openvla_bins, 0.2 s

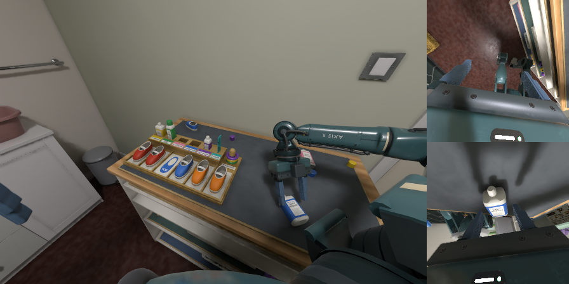R 245 174 439, 13 99 3, 98 -13 18, 64. L -342 122 191, 0 81 59, 90 -25 35, 110. Base. Camera 462, 0 -81 -59

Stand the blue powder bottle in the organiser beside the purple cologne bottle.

128 137 135 128 128 128 149 128 128 128 128 128 128 255 128 128 128
